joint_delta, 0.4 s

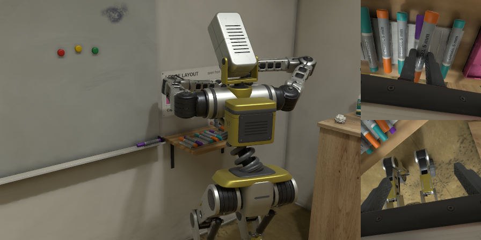R joints 119 47 -93 133 -63 90 -94, 280 -140 185, 0 0 -100, 0 -100 0, 110. L joints 94 2 -96 81 95 -86 94, 424 -56 67, 0 3 -100, 27 -96 -3, 17. Torso joints 248. Base. Camera -1252 564 608, 93 -23 -28, -24 -97 -1

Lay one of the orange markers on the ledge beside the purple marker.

R498500498502497498501500 L518600494608492449342494 B500500500
